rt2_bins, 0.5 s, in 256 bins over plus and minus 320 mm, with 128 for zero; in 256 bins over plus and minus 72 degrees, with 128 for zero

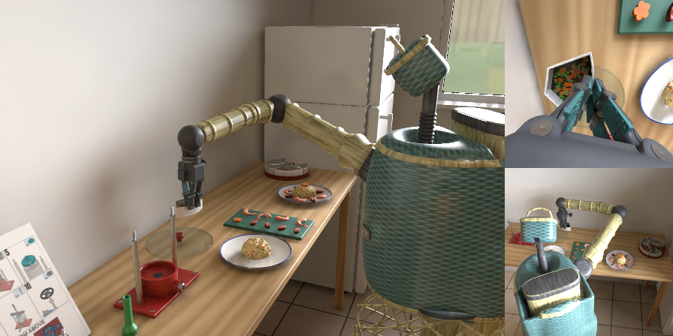R 707 -315 119, 2 0 -100, -66 75 -1, 5. Base. Camera 693 1181 717, -12 -94 -30, -99 13 0

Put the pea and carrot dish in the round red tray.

0 76 93 128 128 128 216 255 128 128 128
